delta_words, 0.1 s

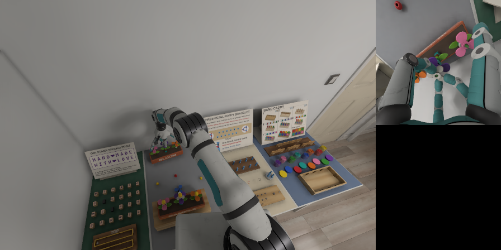R -162 853 644, 0 100 0, -36 0 93, 22, tips 0 -19 132, 98 -32 141, 12 15 133, -11 16 133, -97 -31 140. Base. Camera 1009, 0 73 69, 100 0 0

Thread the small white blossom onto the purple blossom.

R down 8 close 15t500503498i500500500m497498498r503497497l500500500
